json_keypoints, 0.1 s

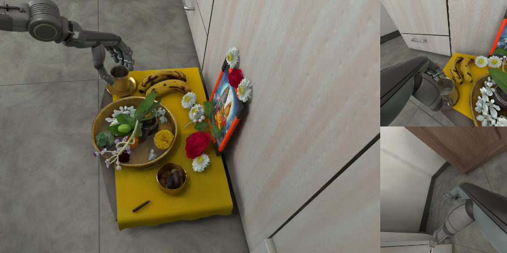R 449 -466 335, 98 13 -12, 9 -94 -34, 114, tips 18 -13 147, 25 124 148, 5 125 149, -15 125 145, -33 123 122. L 464 691 135, 29 -29 -91, -71 -70 0, 59, tips 18 -17 148, 25 -94 149, 4 -94 149, -15 -93 145, -32 -96 130. Camera 502 21 803, 17 56 -81, 98 -17 9
{"right": {"points": [330.7, -482.5, 349.9, 443.0, -403.5, 357.8, 454.5, -529.3, 312.7], "thumb": [17.7, -12.6, 147.0], "index": [25.1, 124.1, 148.4], "middle": [4.7, 124.6, 149.1], "ring": [-14.9, 125.1, 144.7], "little": [-33.4, 122.9, 122.4]}, "left": {"points": [429.5, 726.5, 244.3, 436.2, 663.4, 135.1, 492.4, 718.9, 135.1], "thumb": [18.0, -17.0, 148.2], "index": [25.0, -94.0, 149.2], "middle": [4.3, -93.6, 148.8], "ring": [-14.6, -93.2, 144.7], "little": [-32.3, -96.1, 130.2]}}

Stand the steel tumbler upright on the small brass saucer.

{"right": {"points": [330.8, -482.6, 349.5, 443.0, -403.6, 357.6, 454.6, -529.4, 312.5]}, "left": {"points": [429.1, 727.1, 248.6, 436.1, 664.2, 139.4, 491.8, 719.3, 139.3], "thumb": [18.1, -17.0, 148.2], "index": [25.0, -94.7, 149.3], "middle": [4.3, -94.1, 148.8], "ring": [-14.6, -95.2, 144.7], "little": [-32.3, -96.6, 130.1]}}
